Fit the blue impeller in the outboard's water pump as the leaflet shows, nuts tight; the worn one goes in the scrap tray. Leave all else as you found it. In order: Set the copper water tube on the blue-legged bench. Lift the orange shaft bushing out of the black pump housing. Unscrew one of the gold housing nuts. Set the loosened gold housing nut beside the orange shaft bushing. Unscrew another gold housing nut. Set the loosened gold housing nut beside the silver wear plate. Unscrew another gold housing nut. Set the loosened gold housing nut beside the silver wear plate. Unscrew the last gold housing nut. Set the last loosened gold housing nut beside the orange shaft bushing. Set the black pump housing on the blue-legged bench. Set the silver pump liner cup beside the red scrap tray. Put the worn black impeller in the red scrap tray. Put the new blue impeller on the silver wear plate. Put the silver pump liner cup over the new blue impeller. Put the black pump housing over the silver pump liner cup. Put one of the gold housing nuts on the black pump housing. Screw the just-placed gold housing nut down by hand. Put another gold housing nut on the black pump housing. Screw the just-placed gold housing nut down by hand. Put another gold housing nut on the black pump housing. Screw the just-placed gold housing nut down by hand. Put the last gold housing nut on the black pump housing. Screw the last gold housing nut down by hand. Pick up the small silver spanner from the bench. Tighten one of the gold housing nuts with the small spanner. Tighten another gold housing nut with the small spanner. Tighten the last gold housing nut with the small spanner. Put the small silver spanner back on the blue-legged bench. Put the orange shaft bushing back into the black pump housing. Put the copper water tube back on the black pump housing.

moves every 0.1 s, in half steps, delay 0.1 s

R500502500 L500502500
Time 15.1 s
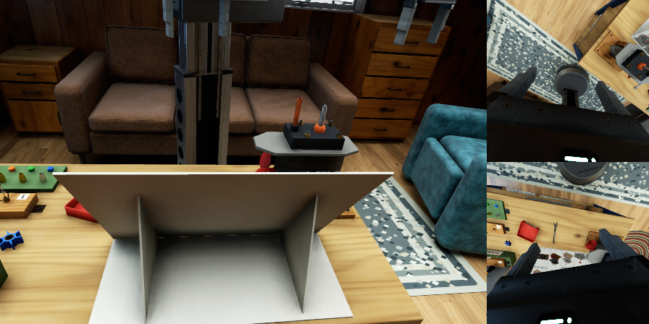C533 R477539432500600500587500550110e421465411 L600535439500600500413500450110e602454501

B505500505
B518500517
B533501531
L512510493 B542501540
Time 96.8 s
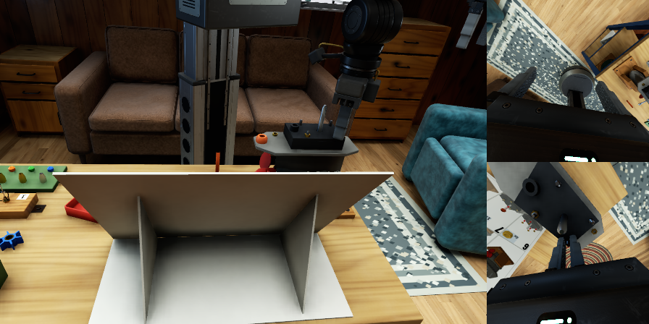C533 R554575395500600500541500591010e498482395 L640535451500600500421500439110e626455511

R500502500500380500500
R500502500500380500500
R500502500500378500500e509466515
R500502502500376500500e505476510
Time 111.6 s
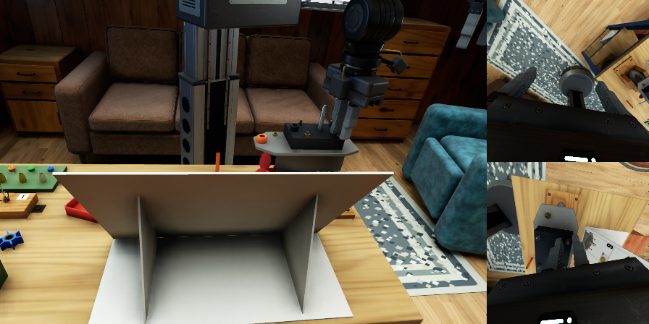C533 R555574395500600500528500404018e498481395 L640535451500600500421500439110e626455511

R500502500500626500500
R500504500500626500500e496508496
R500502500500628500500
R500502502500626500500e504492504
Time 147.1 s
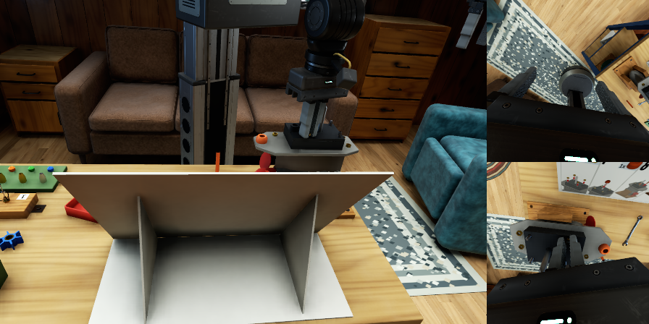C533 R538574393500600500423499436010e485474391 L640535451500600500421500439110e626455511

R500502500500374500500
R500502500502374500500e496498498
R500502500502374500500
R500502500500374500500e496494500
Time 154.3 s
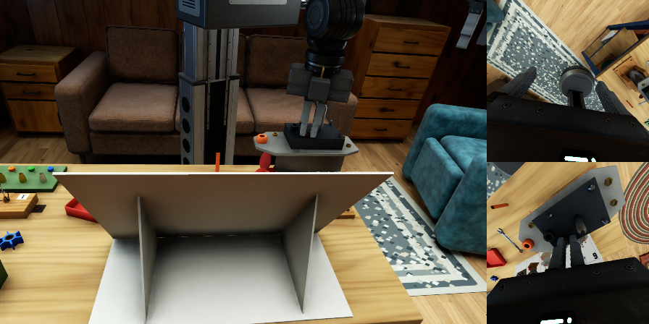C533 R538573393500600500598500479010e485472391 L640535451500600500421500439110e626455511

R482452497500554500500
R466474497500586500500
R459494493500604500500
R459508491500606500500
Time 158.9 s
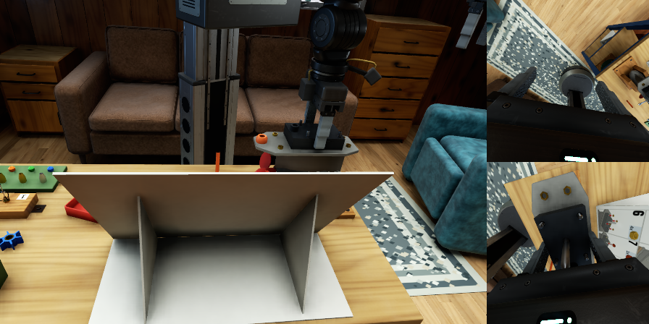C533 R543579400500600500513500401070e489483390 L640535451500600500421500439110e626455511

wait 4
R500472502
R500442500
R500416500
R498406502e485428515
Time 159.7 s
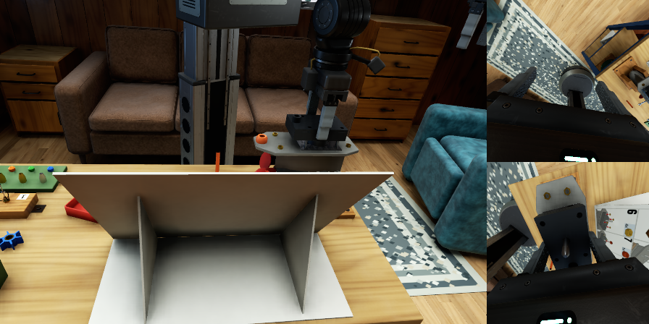C533 R543572400500600500512500401070e488479391 L640535451500600500421500439110e626455511

R498394502500502500500e479418520
R488388499500510500500
R447416494500544502500e438428507
R405458491502582502500e407454489
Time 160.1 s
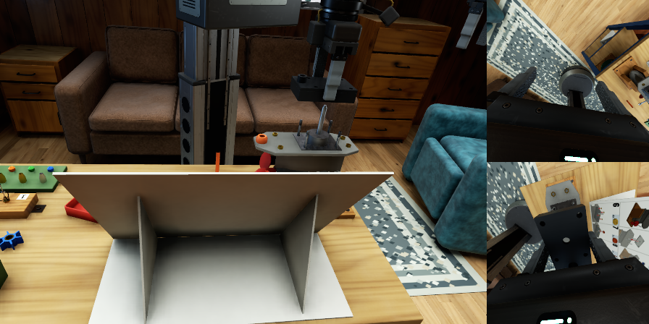C533 R539550400500600499501499400070e481462394 L641535451500600500421500439110e626455511

R379508489502602500500e390494472
R375544490500604500500
R379568489500600500500
R391576490500594500500
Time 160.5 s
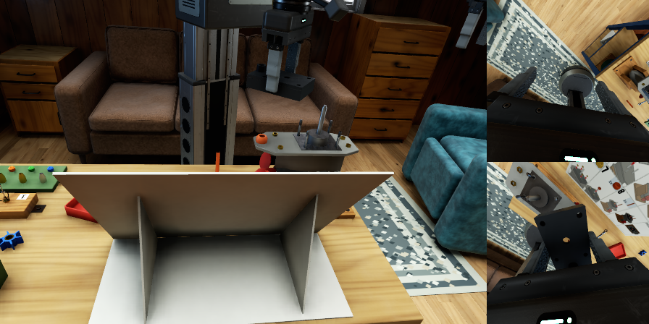C533 R515555398501600500437500423070e459466387 L640535451500600500421500439110e626455511

R401586494502588502500
R415596495500576502500e432562481
R436612497500556500500e455574483
R454624498500540500500e473586484
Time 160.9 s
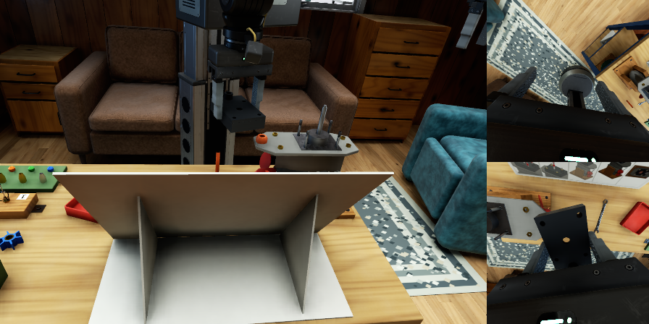C533 R498574397500600500406500465070e445480383 L640535451500600500421500439110e626455511

R466630497500530500500e483590487
R472632496500526500500e491588493
R476632498500520500500e496582494
R480628500500516500500
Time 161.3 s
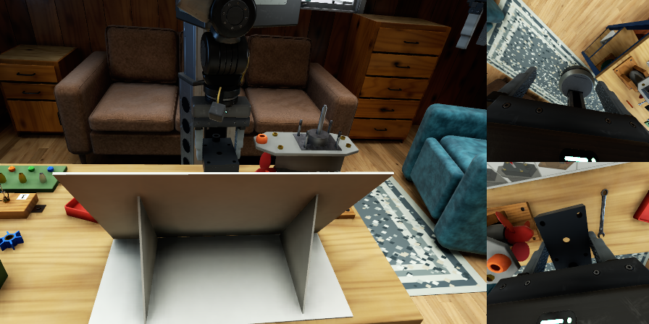C533 R492600396500600501401500483070e444499381 L640535451500600500421500439110e626455511

R488618499498510498500
R494600500
R500572500
R502546500500500500518
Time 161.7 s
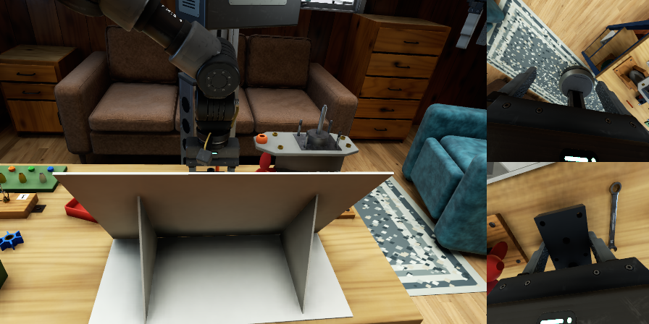C533 R490619396500600500401500488070e445510381 L640535451500600500421500439110e626455511

R502522500
hold
hold
hold
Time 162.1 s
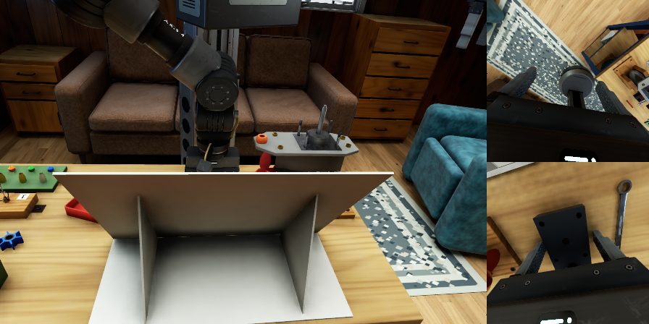C533 R490623396500600500401500488088e446514382 L640535451500600500421500439110e626455511

hold
R502468500
R504430502500500500470e487442493
R510392501500506500500e489416493
R512376503500512500500
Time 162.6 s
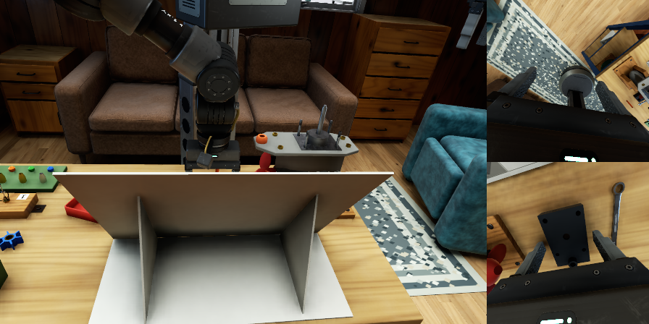C533 R491614396500600500401500488088e444506381 L640535451500600500421500439110e626455511

R518364503500516500500
R522364502500518502500
R530366502500524502500e509402507
R544376503500536502500e525404510
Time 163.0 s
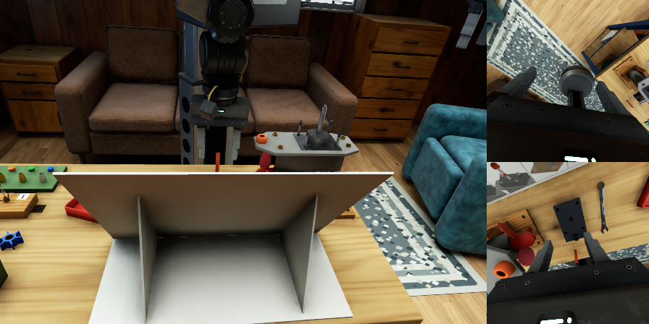C533 R494590397501600500400501497058e443493381 L640535451500600500421500439110e626455511

R579404508502564502500e567428511
R611436511502590502500e603444512
R633454512502608500500e624446520
R637462511500610500500e627454528
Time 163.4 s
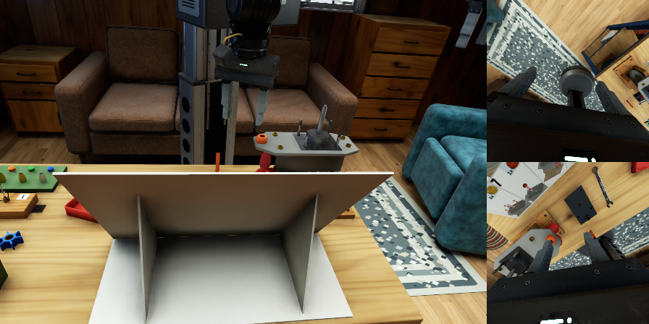C533 R511569398500600500411500546058e460476384 L640535451500600500421500439110e626455511

R635462512500610500500e621468533
R627464514500606500500e614466541
R607470512500590498500e593470541
R579480508500566500500e567482533
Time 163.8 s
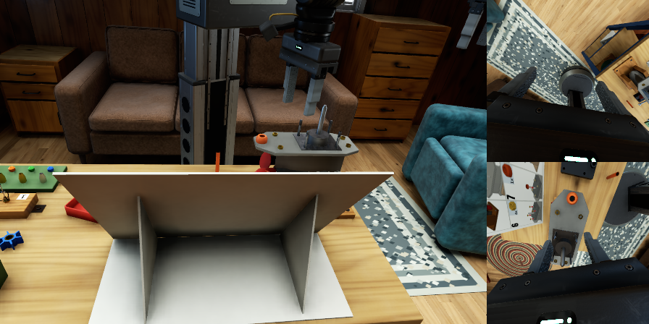C533 R538561400500600500465500594058e483470391 L640535451500600500421500439110e626455511

R542488503500538500500
R516496501
hold
hold
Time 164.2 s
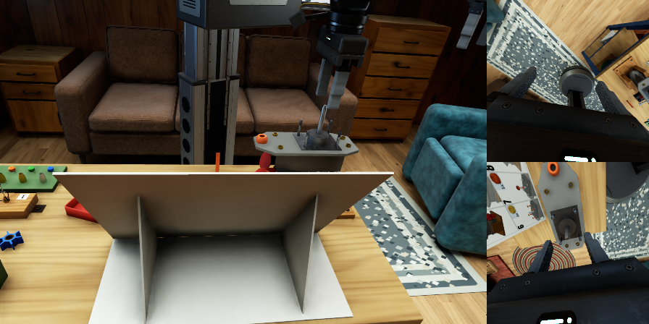C533 R546559401499600500488500599058e488470394 L640535451500600500421500439110e626455511

hold
R500536500
R500570498
R498596498
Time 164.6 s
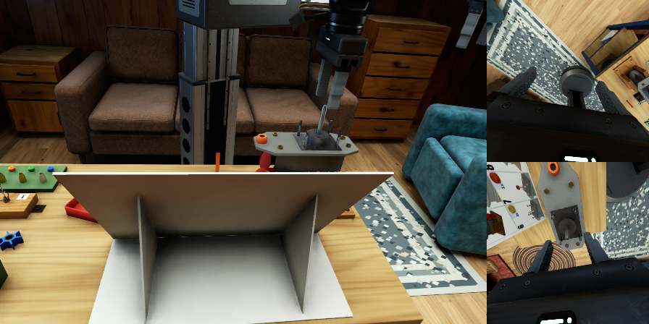C533 R545562401500600500488500599058e489474392 L640535451500600500421500439110e626455511

R498594498
R498576500
R498548500e508520499
R500524502
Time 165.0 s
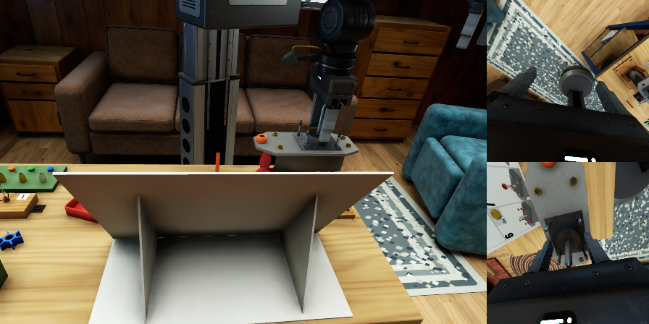C533 R545579400499600500488499599058e491484391 L640535451500600500421500439110e626455511

hold
hold
R500500500500500498460
R500500500500500498460
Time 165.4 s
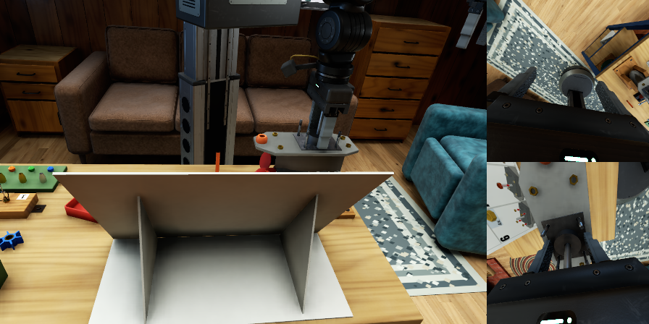C533 R545580401500600500487500599058e492484391 L640535451500600500421500439110e626455511

R500502500500500500460
R500502500500500500490
R500502500500500500490
R500502500500500500490
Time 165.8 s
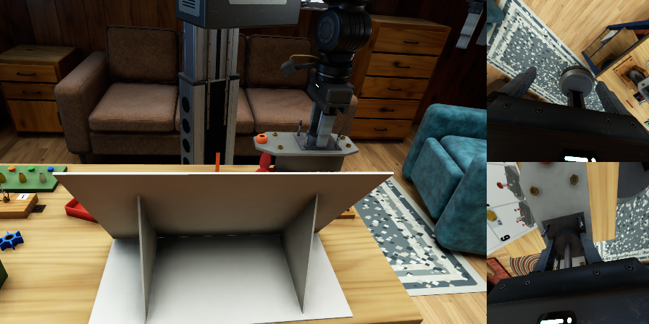C533 R545580400500600500488500599045e491484391 L640535451500600500421500439110e626455511

hold
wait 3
R500472500
R500442500
R500416500
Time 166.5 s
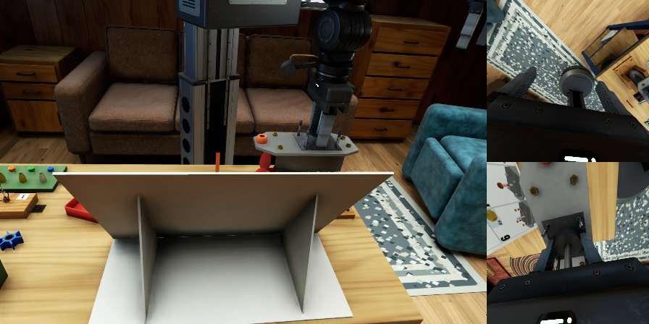C533 R545579400500600500487500599045e491483391 L640535451500600500421500439110e626455511

R498408500
R496398500
R490398503e476412522
R456428505e453420514
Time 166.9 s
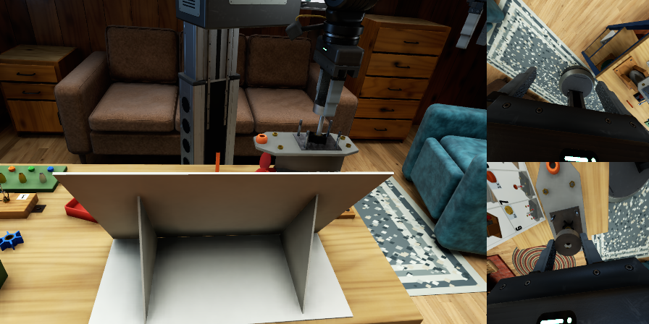C533 R545558400500600500488500599045e486467393 L640535451500600500421500439110e626455511

R420470508e427450494
R398516510e414492475
R394544508e415516468
R394560508e421530470
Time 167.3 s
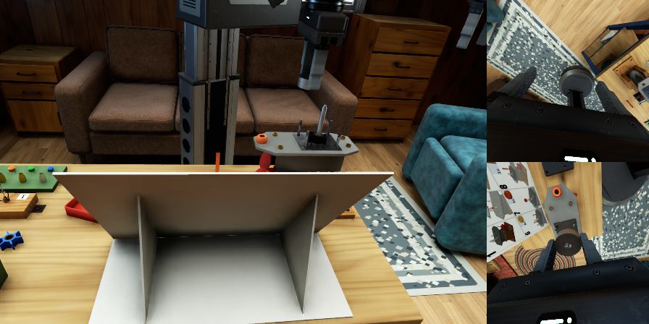C533 R530553402500600500487500599045e471463390 L640535451500600500421500439110e626455511

R398562510e424532474
R401564512e422544474
R403564514e422550476
R402566510
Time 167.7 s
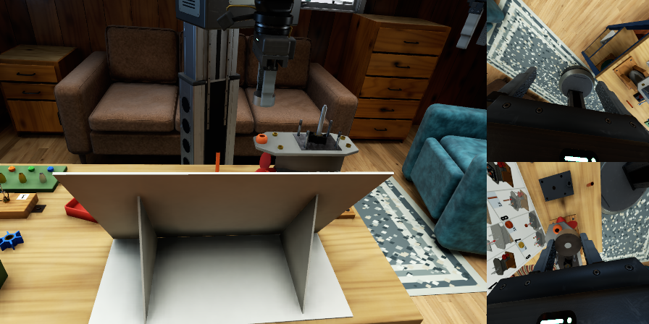C533 R510565404500600500487500599045e456473385 L640535451500600500421500439110e626455511

R402570508
R404572509
R407572511
R409572511
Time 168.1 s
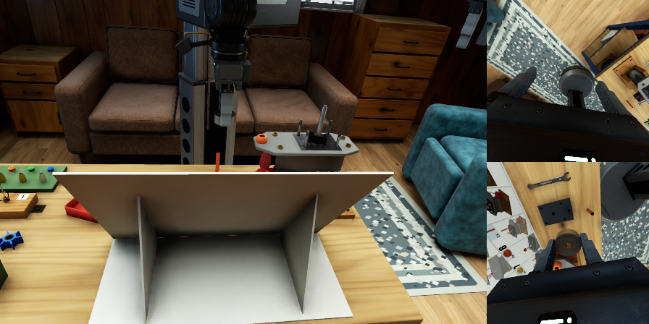C533 R493577406500600500487500599045e444481383 L640535451500600500421500439110e626455511

R407572511
R406572509
R406572509e396566524
R406572509e390568537
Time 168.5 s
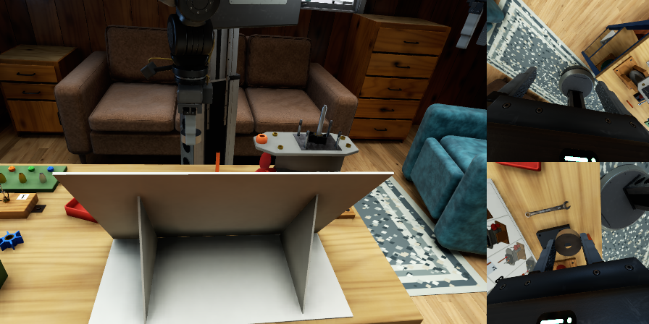C533 R472593408500600500487500599045e422497385 L640535451500600500421500439110e626455511

R406572509
R408574509e396548552
R416578508
R442582506
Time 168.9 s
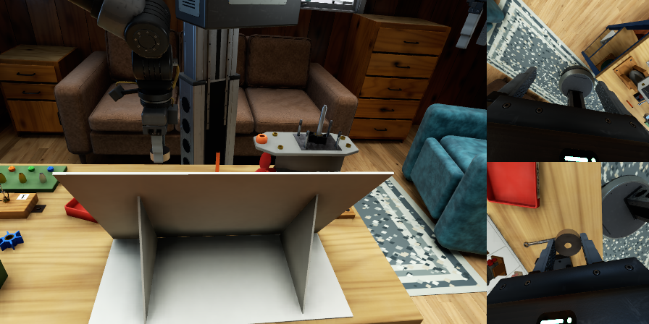C533 R454607410500600500487500599045e402509395 L640535451500600500421500439110e626455511

R470584502
R490568501
R498546500500500500514
R502522500
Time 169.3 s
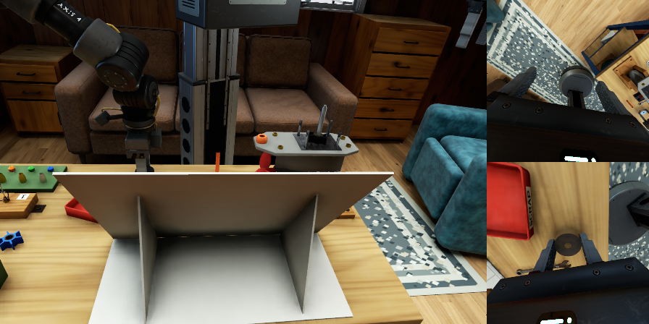C533 R448621411500600500487500599045e401514396 L640535451500600500421500439110e626455511

hold
hold
hold
hold
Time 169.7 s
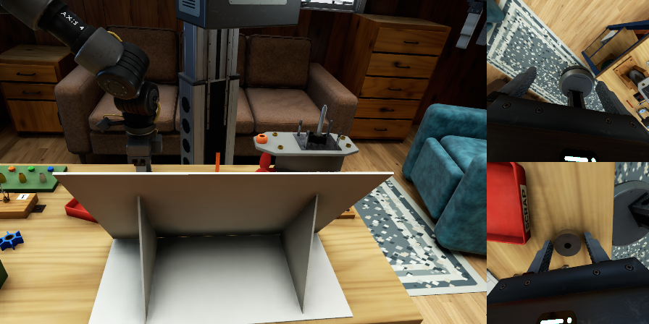C533 R448623411500600500487500599059e402515396 L640535451500600500421500439110e626455511

R502470500
R508436499
R536418497500500500497
R564420495
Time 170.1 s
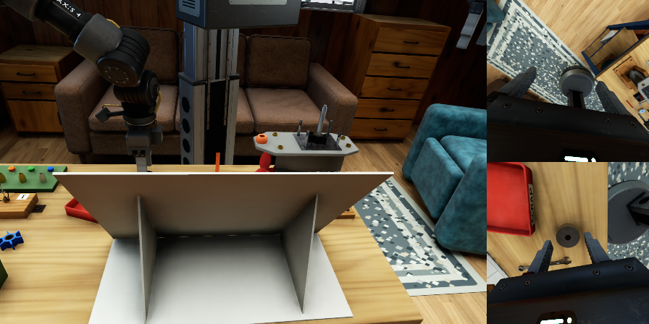C533 R450613411500600500488500599059e401511396 L640535451500600500421500439110e626455511

R588426491e586464451
R597432488e602458448
R601434488
R600434490
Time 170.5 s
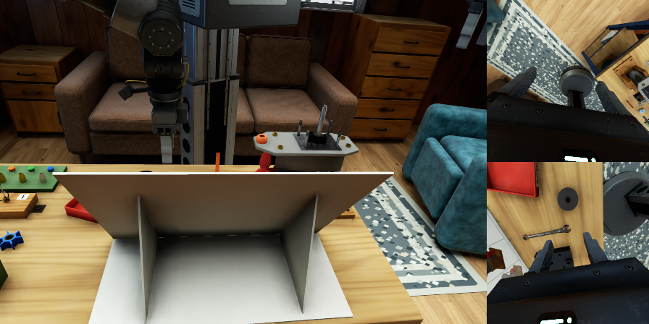C533 R469599409500600500487500599056e419504386 L640535451500600500421500439110e626455511

R598434492
R598434492e603440480
R600434490e603420488
R600436490e598418496
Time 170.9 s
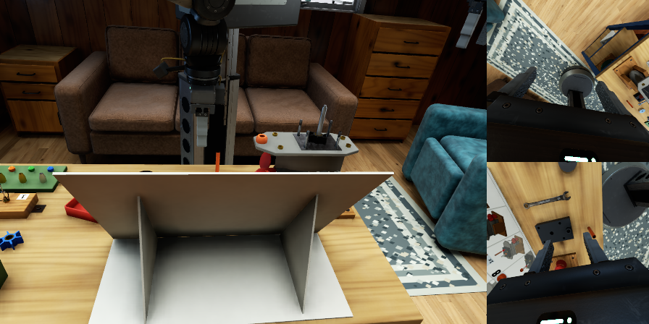C533 R488585407500600500488500599056e440493382 L640535451500600500421500439110e626455511

R598436490
R600436490
R604442490
R606452492e590438521
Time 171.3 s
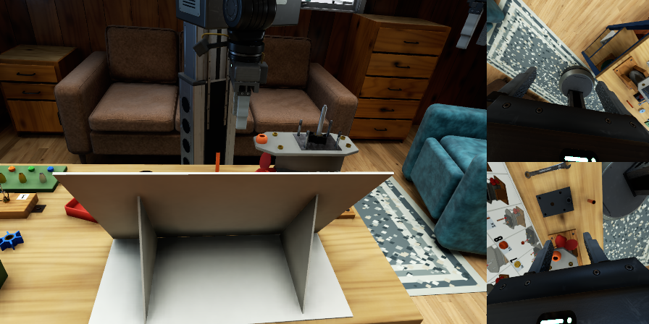C533 R505574405500600500488500599056e453483382 L640535451500600500421500439110e626455511

R610460490e592438527
R613462487
R612462489
R608464490498500498500
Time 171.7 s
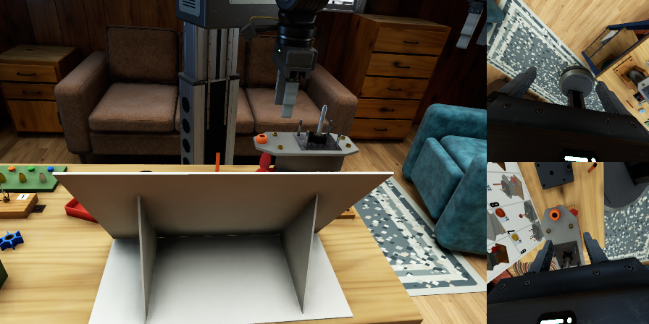C533 R530564402499600501487499599056e476473388 L640535451500600500421500439110e626455511

R592470491
R572478492
R542488497
hold
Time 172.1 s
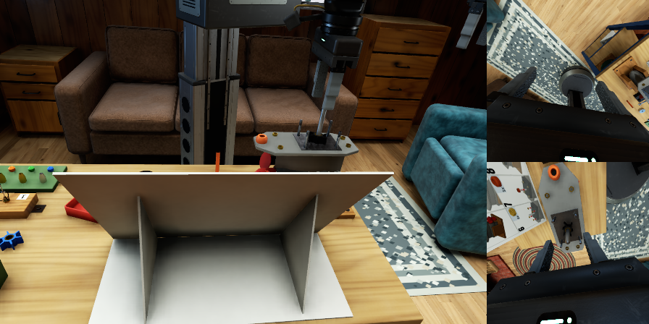C533 R545559401500600500487500599056e486471392 L640535451500600500421500439110e626455511

hold
hold
hold
R500534500
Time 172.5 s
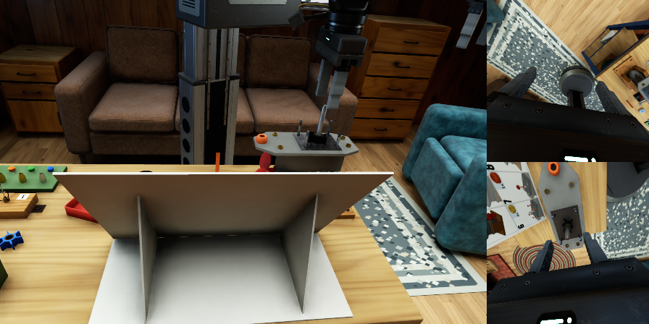C533 R545559401500600500487500599056e488470393 L640535451500600500421500439110e626455511

R500568500e510534493
R500594498e515550493
R500594496
R500576498
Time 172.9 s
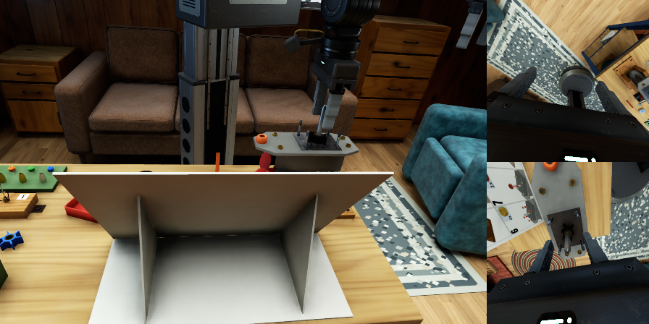C533 R545574400500600500488500599056e491480391 L640535451500600500421500439110e626455511

R500548502
R500522502
hold
R500502500
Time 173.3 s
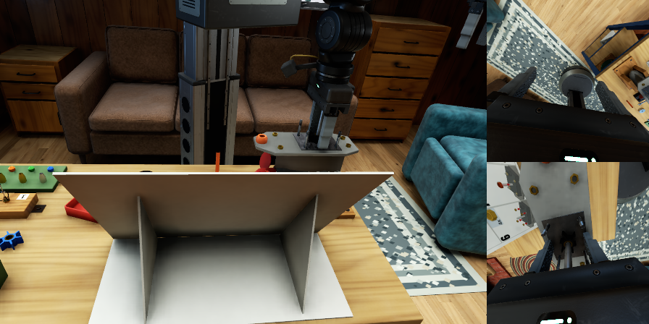C533 R545580400500600500487500599056e492485391 L640535451500600500421500439110e626455511

R498504500500500500460
R498504500500500500460
R500502500500500500460
R500500500500500500460
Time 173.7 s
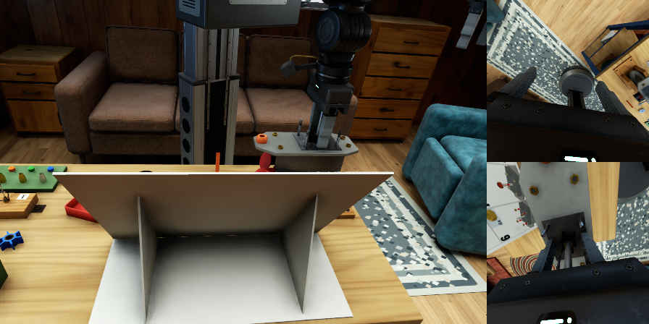C533 R545580400500600500487500599035e491485391 L640535451500600500421500439110e626455511

R500500500500500500466
hold
hold
hold
R500502500
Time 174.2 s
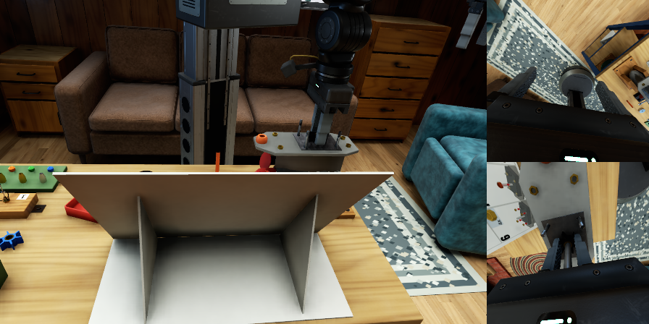C533 R545580400500600500487500599025e491485391 L640535451500600500421500439110e626455511

R500498500
R500474500
R500444500
R500420500
R500410500e487430513
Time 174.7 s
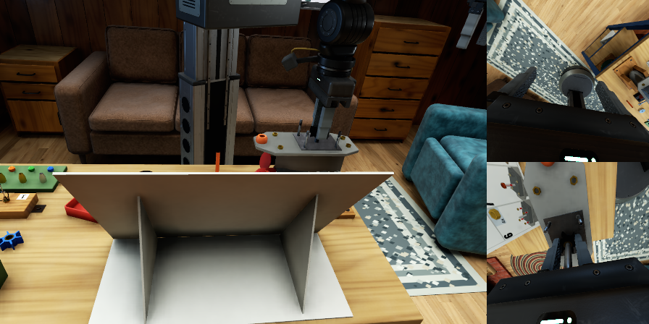C533 R545573400500600500487500599026e490479391 L640535451500600500421500439110e626455511

R498400500e483422517
R494400498e478414522
R463420495e455422512
R431452491e429444495
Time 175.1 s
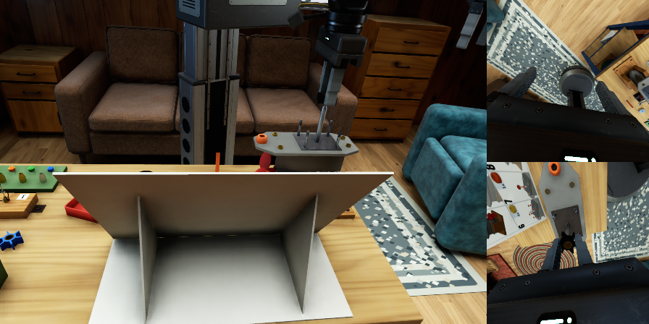C533 R545556400500600499487501599026e487467394 L640535451500600500421500439110e626455511

R407498489e414482479
R399534486e413510471
R398554484e413524469
R401558486
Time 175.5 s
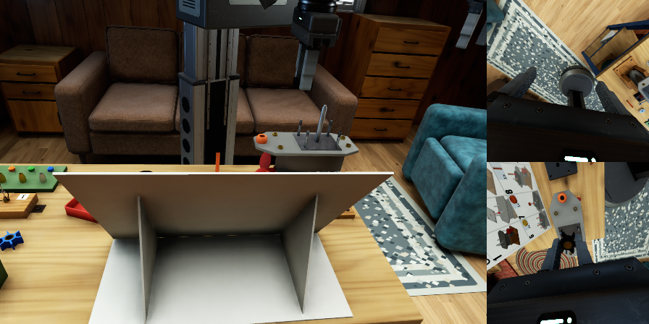C533 R526554398500600499487501599026e467464389 L640535451500600500421500439110e626455511

R401558488
R401556490
R399556488
R399558486
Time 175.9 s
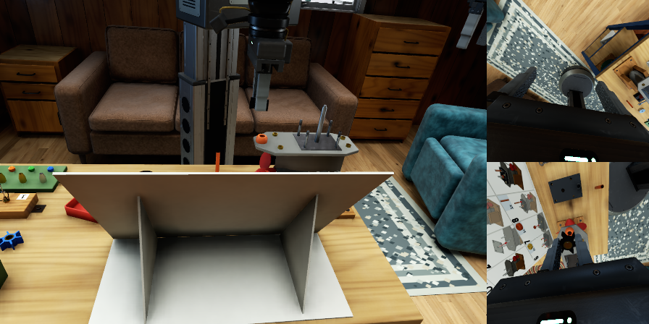C533 R507565396500600500487500599026e450472385 L640535451500600500421500439110e626455511

R401558486
R401558488
R403554487
R401556488
